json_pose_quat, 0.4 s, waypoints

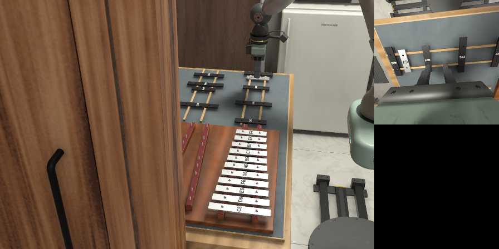R 476 -118 965, 0 0 -100, -2 100 0, 32. Base. Camera 351 1443 1714, 21 -82 -53, -97 -23 -3
{"arm": {"position": [0.476, -0.118, 0.965], "rotation": [0.000, 0.012, -1.000, -0.001], "gripper": 0.032}, "base": [0.000, 0.000, 0.000]}

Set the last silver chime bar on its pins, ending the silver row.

{"arm": {"position": [0.481, -0.214, 0.949], "rotation": [0.000, 0.017, -1.000, 0.000]}}
